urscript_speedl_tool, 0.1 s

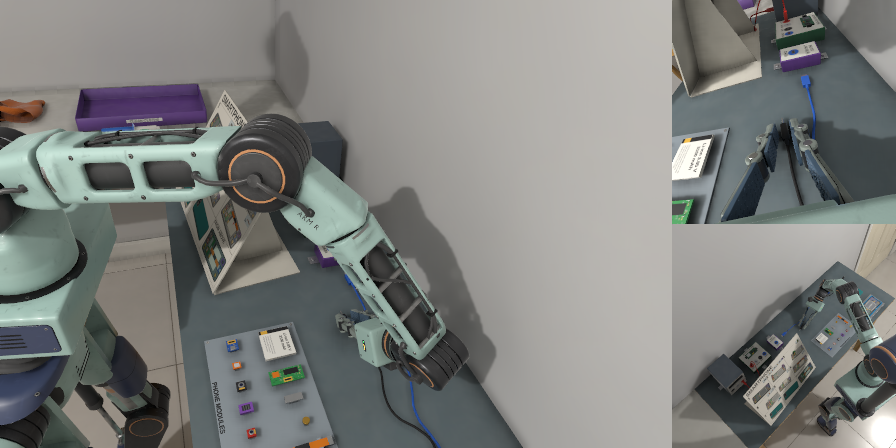R 82 678 597, -35 59 73, 90 0 43, 21. Base. Camera 702, 5 60 80, 100 -8 0

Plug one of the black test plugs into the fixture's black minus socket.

speedl(in_tool([-0.013, -0.004, 0.009, 0.00, 0.00, 0.00]), a=5)
rq_move(217)
set_base([0.000, 0.000, 0.00])
